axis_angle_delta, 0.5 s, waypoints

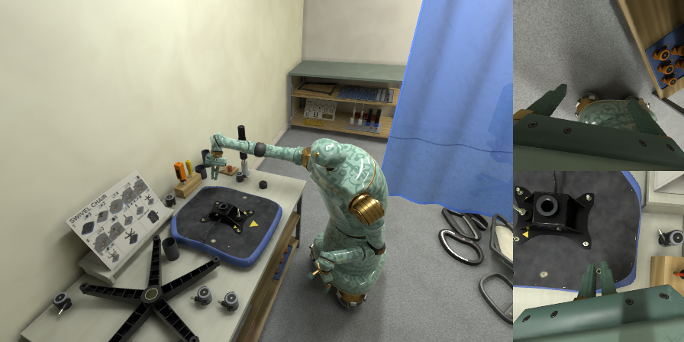R 732 -375 835, 29 27 -92, 86 -50 13, 10. L 365 195 429, -1 -15 -99, -8 -98 15, 110. Base. Camera 940 913 1745, -28 -78 -57, -93 37 -5

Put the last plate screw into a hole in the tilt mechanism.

right position: 1.9 7.0 -8.1; rotation: 0.69 0.53 0.49 8.9; gripper: 0.8
left position: 0.0 0.0 0.0; rotation: 0.71 -0.60 0.37 0.9
base: 0.0 0.0 0.1
